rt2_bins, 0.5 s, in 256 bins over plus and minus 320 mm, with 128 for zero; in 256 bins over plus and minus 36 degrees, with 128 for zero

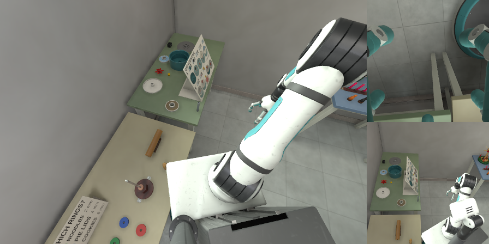R 388 -364 234, 0 0 -100, 0 100 0, 122, tips 0 -72 147, 65 -21 147, 40 54 147, -40 54 147, -65 -21 147. Base. Head -10 60. Camera 7 173 957, 49 -9 -87, -17 -98 0

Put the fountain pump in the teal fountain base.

0 128 128 128 128 128 128 117 128 134 128 121 130 128 124 123 128 132 123 128 134 130 128 128 128 128 128 128
